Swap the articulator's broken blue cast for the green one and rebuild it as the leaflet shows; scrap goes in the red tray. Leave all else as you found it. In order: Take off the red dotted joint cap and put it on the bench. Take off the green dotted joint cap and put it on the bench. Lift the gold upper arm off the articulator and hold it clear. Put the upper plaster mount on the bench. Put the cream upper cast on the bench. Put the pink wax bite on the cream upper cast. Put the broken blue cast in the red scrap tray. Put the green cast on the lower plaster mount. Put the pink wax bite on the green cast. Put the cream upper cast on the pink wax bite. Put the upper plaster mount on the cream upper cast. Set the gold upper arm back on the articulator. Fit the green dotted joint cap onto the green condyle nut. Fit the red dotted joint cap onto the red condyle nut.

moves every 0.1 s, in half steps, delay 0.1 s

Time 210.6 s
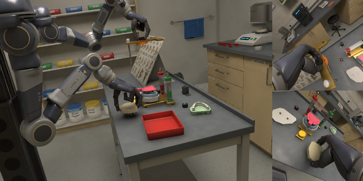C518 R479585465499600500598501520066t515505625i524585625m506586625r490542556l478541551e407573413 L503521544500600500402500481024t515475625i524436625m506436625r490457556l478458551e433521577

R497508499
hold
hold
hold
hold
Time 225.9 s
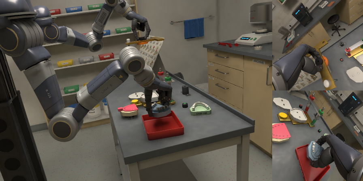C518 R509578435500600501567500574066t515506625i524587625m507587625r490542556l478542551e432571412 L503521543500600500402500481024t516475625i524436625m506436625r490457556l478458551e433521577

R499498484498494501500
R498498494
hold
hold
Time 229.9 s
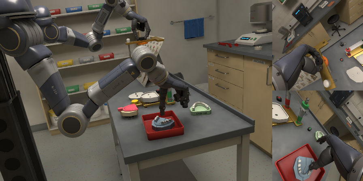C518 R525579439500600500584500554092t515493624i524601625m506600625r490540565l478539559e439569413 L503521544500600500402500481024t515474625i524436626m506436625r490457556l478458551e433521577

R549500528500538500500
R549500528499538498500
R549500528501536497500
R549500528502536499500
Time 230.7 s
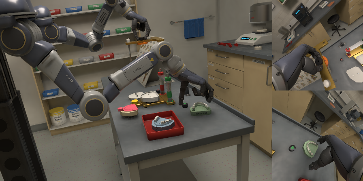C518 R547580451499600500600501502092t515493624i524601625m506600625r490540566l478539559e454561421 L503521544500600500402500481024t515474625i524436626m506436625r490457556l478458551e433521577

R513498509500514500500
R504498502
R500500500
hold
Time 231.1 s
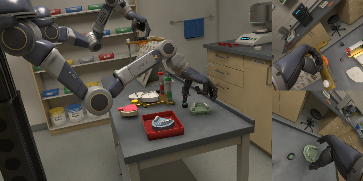C518 R550580453500600500600500493092t515493624i524601625m506600625r490540566l478539559e458558424 L503521544500600500402500481024t515474625i524436626m506436625r490457556l478458551e433521577

hold
hold
R501508497
R503518498 Li499509497m499508497
R503532498502498499500
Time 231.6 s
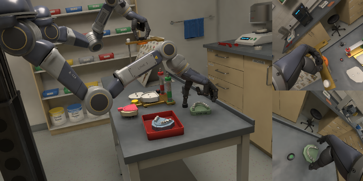C518 R551581453500600500600500493092t515493624i524601625m506600625r490540566l478539559e458558424 L503521544500600500402500481024t515474625i524436626m506436625r490457556l478458551e433521577

R501540497
R499534498
R499522498
R497510499
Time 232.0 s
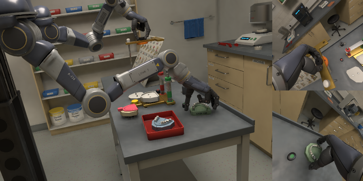C518 R551589453500600500600500494092t515493624i524601625m506600625r490540566l478539559e456559424 L503521544500600500402500481023t515474625i525436626m506436625r490457556l478458551e433521577

hold
hold
Rt500504500i500495500m500496500
Rt500505500m500495500
Rt500505500i500495500m500495500
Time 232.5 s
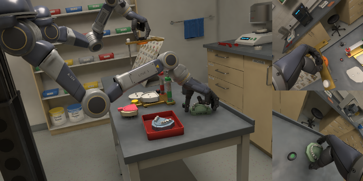C518 R551590453500600500600500494087t515496625i524597625m506598625r490540566l478539559e455560424 L503521544500600500402500481023t515474625i525436626m506436625r490457556l478458551e433521577

Rt500504500i500495500m500495500
Rt500505500i500495500m500495500
Ri500495500m500495500
Rt500499500i499500500m500495500
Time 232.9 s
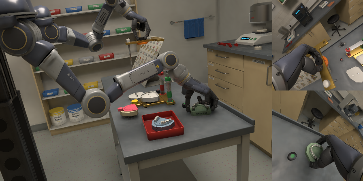C518 R551590453500600500600500494075t515501624i524591625m506592625r490540566l478539559e455560424 L503521544500600500402500481023t515474625i525436626m506436625r490457556l478458551e433521577

Rt500504500i499498500m500498500
Rt500514501i499494501m500496500r500501498l501501499
Rt500524500i500489500m500492499r500500497l501501497
Rt501524499i500489500m500490499r500500497
R499486498i499488500m500489499r500500497l500500498
R497470499r500500497l500500498
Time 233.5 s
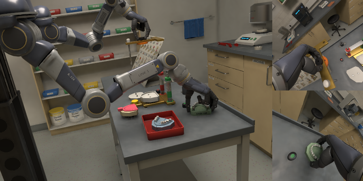C518 R551590453500600500600500494073t515503625i524590625m507591625r490540563l479540557e455560424 L503521544500600500402500481023t515474625i525436626m506436625r490457556l478458551e433521577

R496444500r500500497l500500498
R492420503r500500497l500501498 Lt502481495i498510497
R486402509
R479398516r500501497l500501498
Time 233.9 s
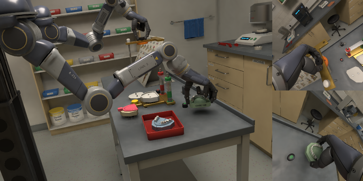C518 R551579454500600500600500494072t515503625i523591625m507591625r490540560l479540554e458557424 L503521544500600500402500481023t515474625i525436626m506436625r490457556l478458551e433521577

R472402523500498500500
R467414526500494500500
R469440522500482500500r499501499l500501499
R476462515498470501500
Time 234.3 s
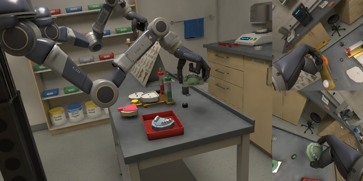C518 R545558459501600501600499496072t515503625i523591625m507591625r490541557l478541552e463552428 L503521544500600500402500481023t515474625i525436626m506436625r490457556l478458551e433521577

R480474513500464500500
R480476513500464500500r500501499l500500499
R476478515500464500500
R476478518500462500500
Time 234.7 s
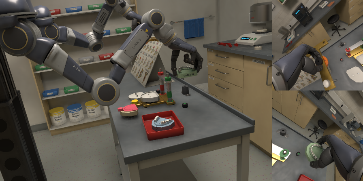C518 R541551462500600500598500521072t515503625i523591625m507591625r490542556l478542551e464551427 L503521544500600500402500481023t515474625i525436626m506436625r490457556l478458551e433521577

R476482518501464502500
R473482517501464502500
R471484518500464500500
R472486520500464500500
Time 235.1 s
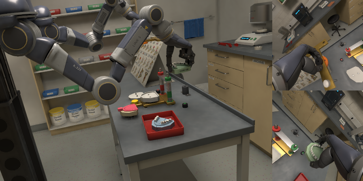C518 R536547467500600500588500548072t515503625i523591625m507591625r490543556l478542551e466550426 L503521544500600500402500481023t515474625i525436626m506436625r490457556l478458551e433521577

R471488521500464500500
R469488522503464501500
R468490525503464501500
R467492526500464500500
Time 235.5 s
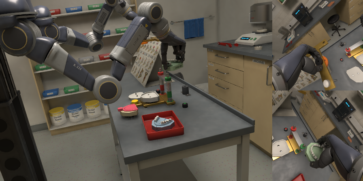C518 R530545472500600500571500570072t515503625i523591625m507591625r490543556l478542551e466549426 L503521544500600500402500481023t515474625i525436626m506436625r490457556l478458551e433521577

R466494524500464500500
R466496524500464500500
R467498523500464500500
R467500523501464502500
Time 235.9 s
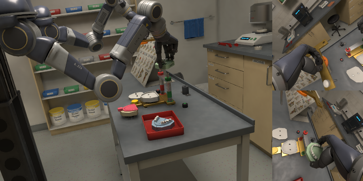C518 R523544478500600500549500587072t515503625i523591625m507591625r490543556l478542551e467548428 L503521544500600500402500481023t515474625i525436626m506436625r490457556l478458551e433521577

R469502522501464502500
R472504520500462500500
R474508519500464500500
R474510519500464500500
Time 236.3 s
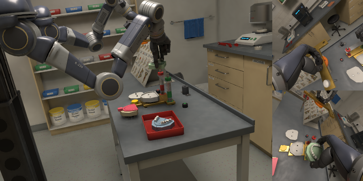C518 R516545483500600500523500597072t515503625i523591625m507591625r490543556l478542551e468547429 L503521544500600500402500481023t515474625i525436626m506436625r490457556l478458551e433521577

R475512516500464500500
R476514515501464502500t502522499m499489499
R477522517501466502500
R476532518500472500500
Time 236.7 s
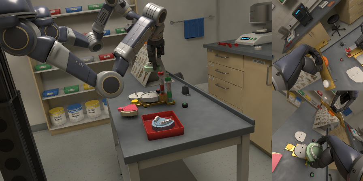C518 R511548487500600500495500600072t515503625i523591625m506591625r490543556l478542551e468547430 L503521544500600500402500481023t515474625i525436626m506436625r490457556l478458551e433521577

R470558519500484500500
R469582522
R478586514
R487576506
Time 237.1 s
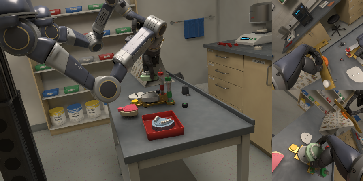C518 R506561492499600500481500598072t516503625i523591625m506590625r490543556l478542551e463552431 L503521544500600500402500481023t515474625i525436626m506436625r490457556l478458551e433521577

R494554499502500499500
R496530498 Lt503481495i498511496
R499512498
hold
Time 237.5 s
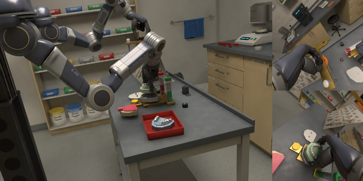C518 R504574493500600500481500598072t516503625i523591625m506590625r490543556l478542551e457557429 L503521544500600500402500481023t515474625i525436626m506436625r490457556l478458551e433521577

R498498497
R498498497
hold
Rt500522499i500488500
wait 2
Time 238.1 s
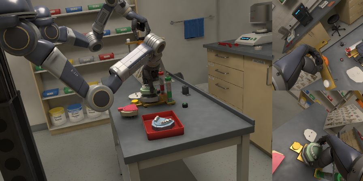C518 R504575493500600500481500598072t516503625i523591625m506590625r490543556l478542551e457557429 L503521544500600500402500481023t516475625i524436625m506436625r490457556l478458551e433521577

hold
hold
R498498497
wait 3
R498500497497498502500
R500502496493498507500 Lt501481495
R501506497491498508500
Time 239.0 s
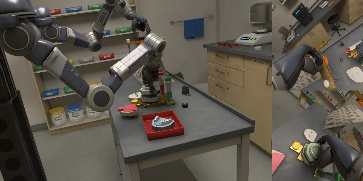C518 R504575493499600499481501598072t516503625i523590625m506590625r490543556l478542551e458557429 L503521544500600500402500481023t516475625i524436625m506436625r490457556l478458551e433521577

R499508498491498508500
R498510497
R498510497
R500506500
